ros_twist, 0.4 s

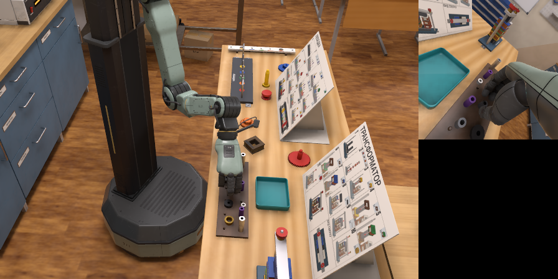R 554 -298 47, 0 0 -100, 50 -87 0, 23, tips 20 35 149, 31 77 150, 8 77 149, -14 49 79. Base. Camera 905 -1143 1053, -35 66 -66, 88 48 2

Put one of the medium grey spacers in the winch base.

twist: {linear: {x: 0.000, y: 0.000, z: -0.033}, angular: {x: 0.00, y: 0.00, z: 0.00}}
gripper: {position: 0.010}
thumb: {thumb_x: 0.000, thumb_y: 0.015, thumb_z: 0.000}
index: {index_x: 0.000, index_y: -0.019, index_z: 0.000}
middle: {middle_x: 0.000, middle_y: -0.015, middle_z: 0.000}
ring: {ring_x: 0.000, ring_y: 0.000, ring_z: 0.000}
cmd_vel: {linear: {x: 0.000, y: 0.000}, angular: {z: 0.000}}
